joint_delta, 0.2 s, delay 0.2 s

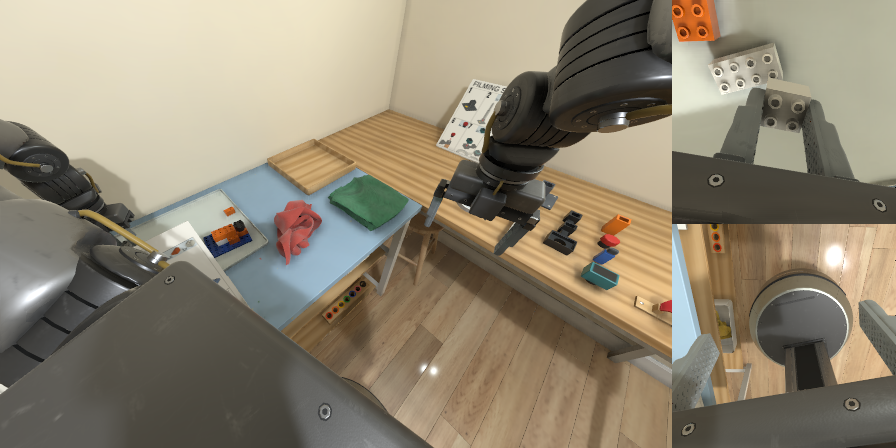R joints 144 -5 -132 104 -32 43 -159, 457 -12 263, 0 0 -100, 0 -100 0, 110. L joints 19 125 -79 106 -30 19 -44, 122 717 83, 0 1 -100, 75 -66 0, 30. Torso joints 637. Base. Camera 117 42 571, 57 36 -74, 54 -84 0

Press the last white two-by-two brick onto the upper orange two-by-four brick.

L452477702602391440726470 B500500500
